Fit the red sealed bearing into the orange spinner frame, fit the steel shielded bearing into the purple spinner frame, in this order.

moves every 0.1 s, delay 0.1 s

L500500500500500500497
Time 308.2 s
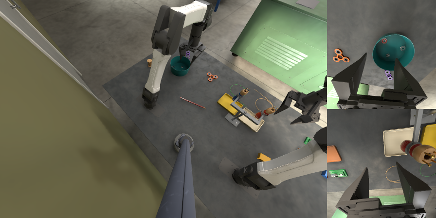C566 R649628297499600500425499566075 L537630392501600499424501565075

L500501501499497500500
L499502503498493500492
L498503505497487500500
L497504507497481500493
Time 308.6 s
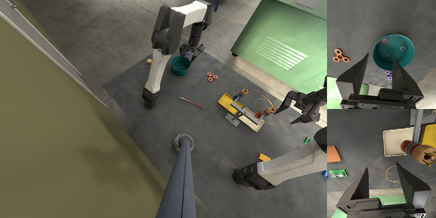C566 R649628297499600500424499566075 L537630392501600499423501564065

L496505509496475500500
L496506510496471501493
L497507512497469500500
L499507515498467499493
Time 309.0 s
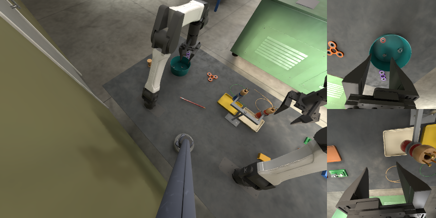C566 R649628297499600500424499566075 L535631395501600498413502550051

L498509514497466499500
L496512512496465500493
L496513511495465501500
L496514510495465501495
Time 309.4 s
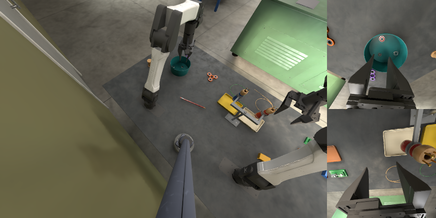C566 R649628297499600500424499566075 L533632397501600496403502526037

L497513510495467501500
L498512509496469501500
L499511508496473500500
L500511506496477500500
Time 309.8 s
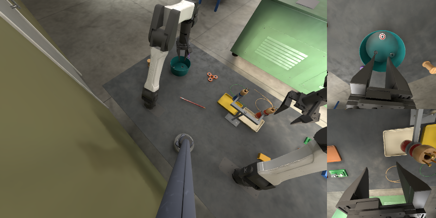C566 R649628297499600500424499566075 L531634400502600494400502500032

L500510504497482500500
L501510502497488500497
L501510501497492500500
L501509500
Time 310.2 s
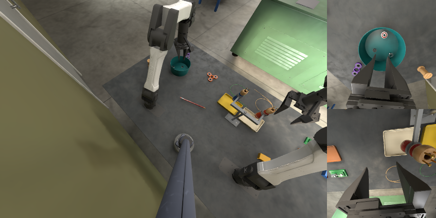C566 R649628297499600500424499566075 L531634401503600494401502485029

hold
hold
hold
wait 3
L500511496502498500500
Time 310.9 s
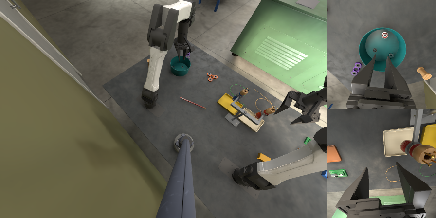C566 R649628297499600500424499566075 L531634401503600494401502484029

L501516491507499500500
L501525486511499500500
L502528484516499499500
L506524490519499498500
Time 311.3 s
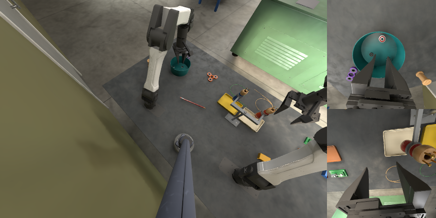C566 R649628297499600500424499566075 L530640397501600492401499483029

L509521496519499497500
L509516504
hold
hold
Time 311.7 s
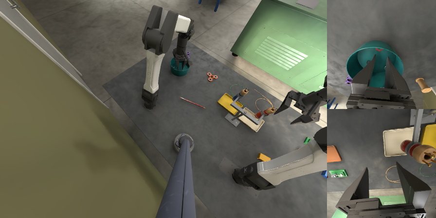C566 R649628297499600500424499566075 L530646392501600503401501484029

hold
hold
hold
hold
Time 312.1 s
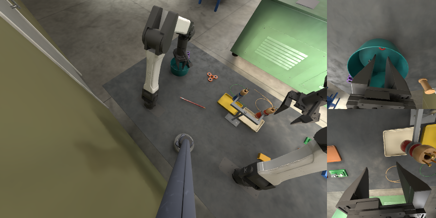C566 R649628297499600500424499566075 L531647395502600507401503483029

L501496501503499499500
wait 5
L502506493496500500500
L503515486490500500500
L503519482486500500500
L504521479484500500500
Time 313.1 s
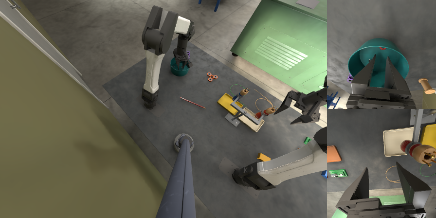C566 R649628297499600500424499566075 L532648395503600507402504483029

L503520480485500500500
L503513484
L505508491
L506507496496500498500
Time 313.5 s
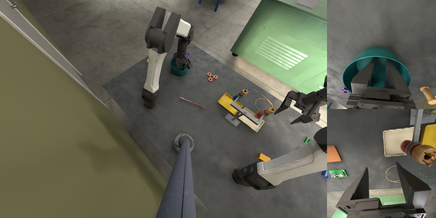C566 R649628297499600500424499566075 L532652391503600496401502483029

L505509498
L504510498
L503509499
L503507500498500500500
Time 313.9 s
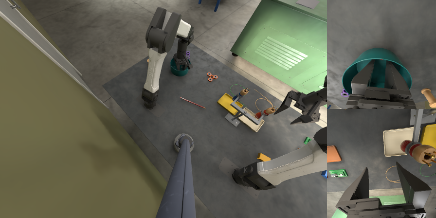C566 R649628297499600500424499566075 L533653390503600494402502483029

hold
L503506500
hold
hold
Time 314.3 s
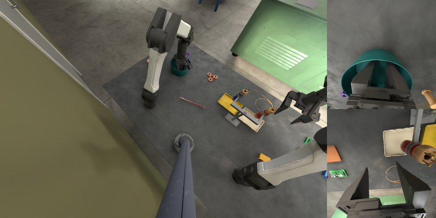C566 R649628297499600500424499566075 L533654390503600494401502483030

hold
hold
hold
L502502500500500500485
L501500500
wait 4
L500486505501500499490
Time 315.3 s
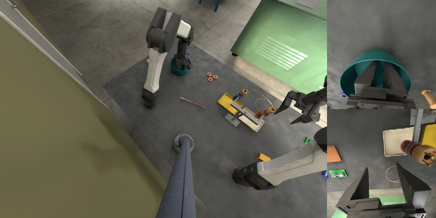C566 R649628297499600500424499566075 L533654390503600494401502483021

L499470508502501498500
L499451511
L500435513503502498500
L503431511502506499500
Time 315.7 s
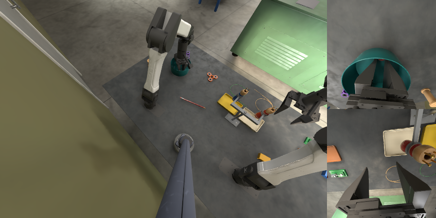C566 R649628297499600500424499566075 L532652391503600494402502483021

L505436505500511501500
L511453498500518501500
L516472493501525502500
L521490489500530502500
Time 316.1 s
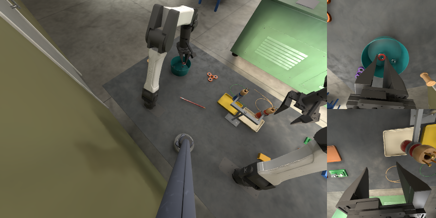C566 R649628297499600500424499566075 L536635396506600499401506487021

L525504487500533502500
L527508489500534500500
L528508491501534498500
L529505493502534497500
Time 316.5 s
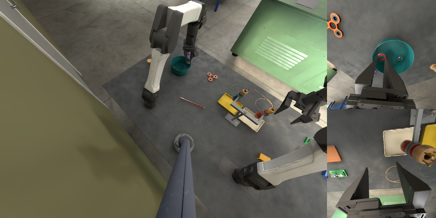C566 R649628297499600500424499566075 L542632393506600499401506511021

L531505494503534496500
L532506494503534496500
L532507494503534496500
L533508494504535496500
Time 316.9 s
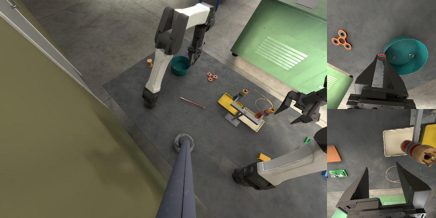C566 R649628297499600500424499566075 L549633391508600499408507537021

L534509495504535495500
L534508496505535495500
L535508497505535495500
L535508497505535495500
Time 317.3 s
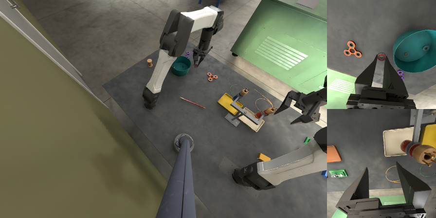C566 R649628297499600500424499566075 L556635389510600500421508561021

L536509498505535495500
L535509497504535495500
L535509497504535495500
L534509496504535495500
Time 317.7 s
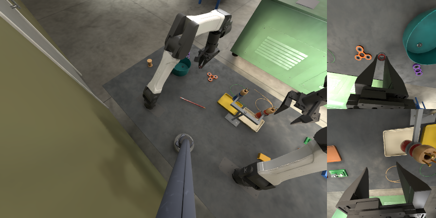C566 R649628297499600500424499566075 L564636387512599501441507581021

L534508496504535495500
L532508494504535496500
L530509493503535497500
L530509492503535497500
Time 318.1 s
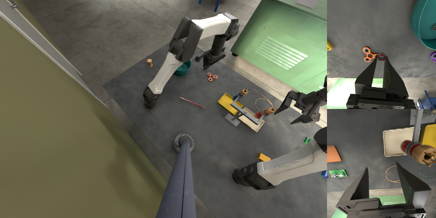C566 R649628297499600500424499566075 L571637386515599500465505594021

L530510493503535497500
L529510493503535497500
L528510494503535497500
L524507494504536496500
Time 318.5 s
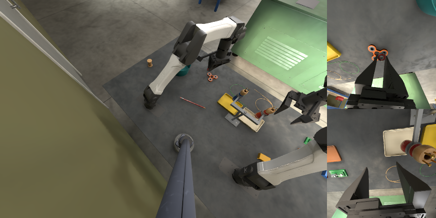C566 R649628297499600500424499566075 L579639384518598499492502600021

L521505495504536495500
L517506496505536495500
L516509498505535494500
L513511498505534495500
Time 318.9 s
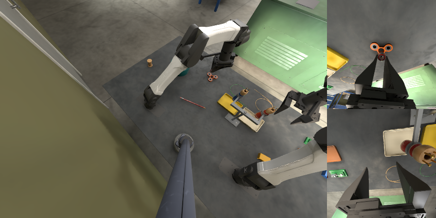C566 R649628297499600500425499566075 L584639383520598497519499598021

L511510497504531495500
L512503498504527494500
L513498499504522493500
L512493499503517493500
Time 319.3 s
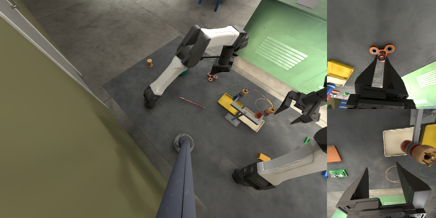C566 R649628297499600500424499566075 L585645382519598494543497590021

hold
hold
hold
hold
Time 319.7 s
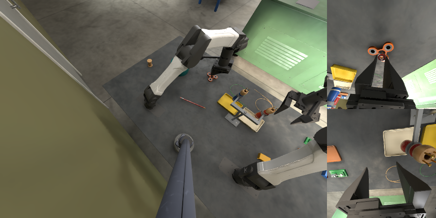C566 R649628297499600500424499566075 L586646382521598493553494585021

hold
hold
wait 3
L506501496499501497500
L507511495496501498500
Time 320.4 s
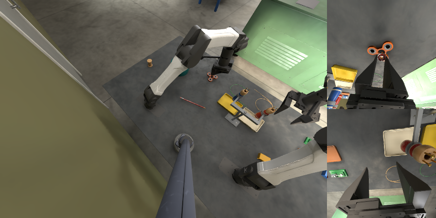C566 R649628297499600500425499566075 L587646383521597493554494584021

L509514495
L509515494495501498500
L509516494495501498500
L509517495
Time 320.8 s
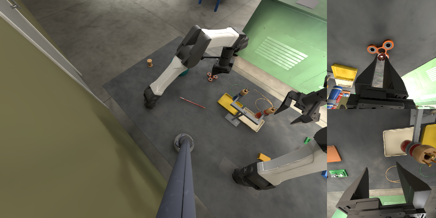C566 R649628297499600500425499566075 L588646382523597491554495584021

L508515496496501499500
L507513497
L506511497
hold
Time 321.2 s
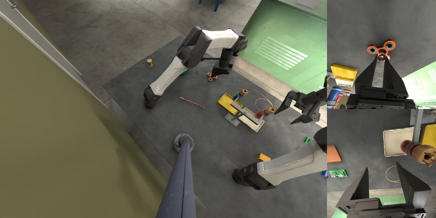C566 R649628297499600500425499566075 L589649381523597489554497584021

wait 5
L504509500
L503511501500500500500
L503512501
L503513500
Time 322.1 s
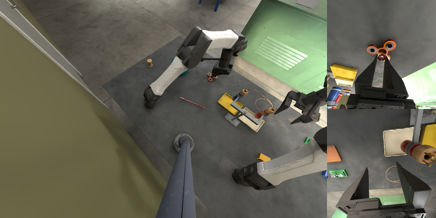C566 R649628297499600500425499566075 L589649381524596489554496584021

L502515500499500502500
L500517499
L499518499
L499517499
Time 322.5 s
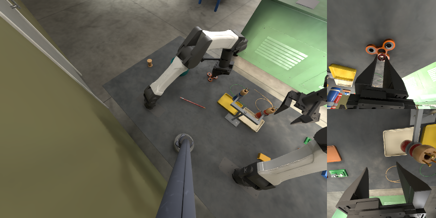C566 R649628297499600500425499566075 L590650381524596489554496584021

L495512500500500504500
L491508501501499505500
L489503503503499505500
L489500503
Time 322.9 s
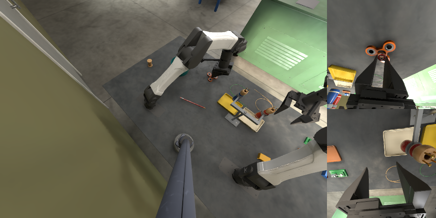C566 R649628297499600500425499566075 L589651382523597489554497584021

L489499503503499505500
hold
hold
hold
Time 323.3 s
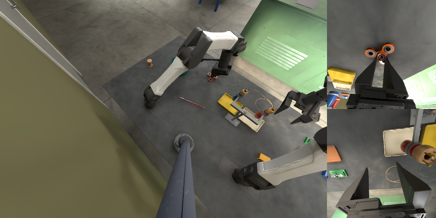C566 R649628297499600500425499566075 L588651382521597491554496584021

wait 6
L503493497499500497500
L509489495498501494500
L511488494497501493500
L512490494
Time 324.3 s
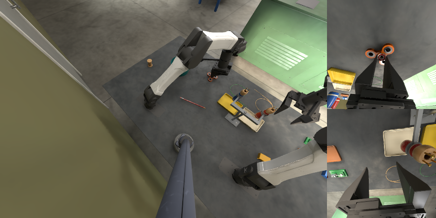C566 R649628297499600500425499566075 L588651382521597491554496584021

L509499495496501495500
L507509496497501498500
L505511497497500499500
L504512498
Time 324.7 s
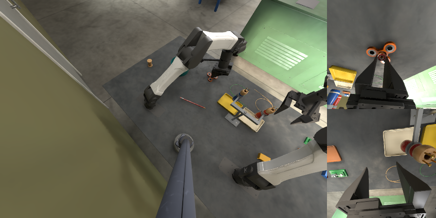C566 R649628297499600500424499566075 L589651381522597488554497584021

hold
hold
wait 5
L500513498498500502500
L498515498498500503500
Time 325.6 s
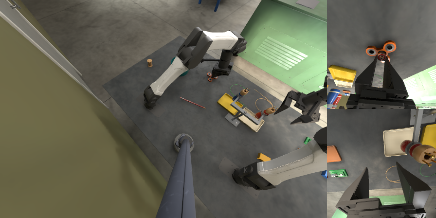C566 R649628297499600500425499566075 L589651381523597488554497584021

hold
L498514498
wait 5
L495510501500500504500
L492508503502499505500
L491504504503499505500
L490500505504499505500
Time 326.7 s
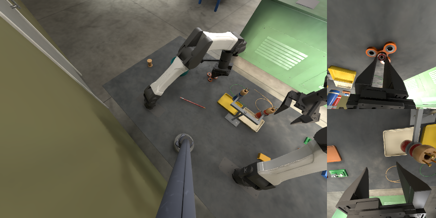C566 R649628297499600500425499566075 L589652381522597488554498584021

L491499504
hold
hold
hold
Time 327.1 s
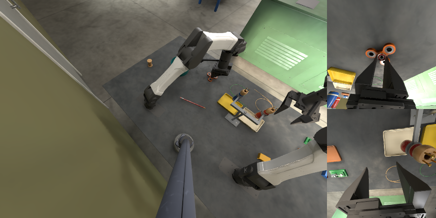C566 R649628297499600500425499566075 L588652382521597490554497584021

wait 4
L497499500501500501500
L500499499500500500510
L501499499500500499508
L501498499500500500500
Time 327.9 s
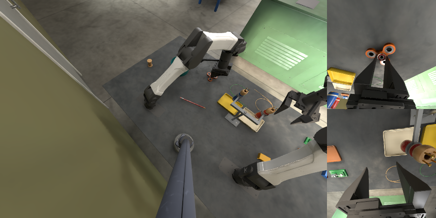C566 R649628297499600500425499566075 L588652382521597491554497584031

L500495498501500501500
L500491498502499504500
L500489498505499507500
L501489499507499510500
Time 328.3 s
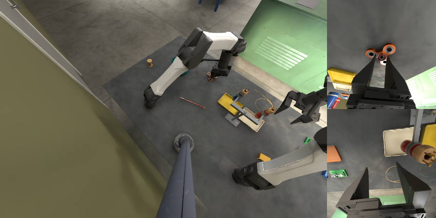C566 R649628297499600500425499566075 L588651382520598491554497584029

L500493498509500513500
L495502496509500516500
L490506496508499517500
L487507497507499516500
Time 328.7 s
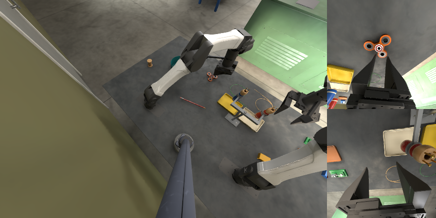C566 R649628297499600500425499566075 L591646382516599498555492583029

hold
hold
hold
hold
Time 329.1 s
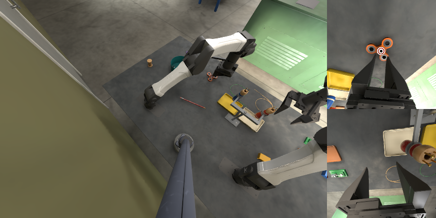C566 R649628297499600500425499566075 L589647382507600503555494583029

L497505499501499504481
hold
hold
hold
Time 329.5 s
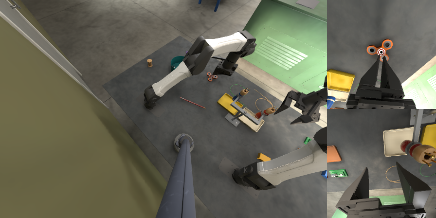C566 R649628297499600500425499566075 L588646382506600503555494583010

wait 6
L499511499500500503500
L498515500500500504500
L496519501500500505500
L495521501500500506500
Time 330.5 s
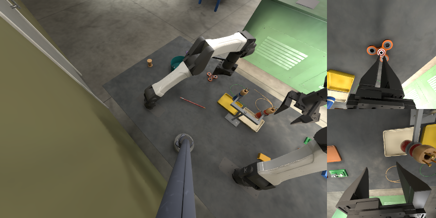C566 R649628297499600500425499566075 L588647382505600503555494583010

L495520501
L495519500
L496520500499500505500
L496522498499500505500
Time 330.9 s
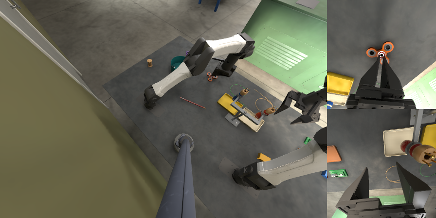C566 R649628297499600500425499566075 L587649382503600503555496583010

L498526497497500505500
L498530495496500505500
L499532494495500504500
L500534492494500504500
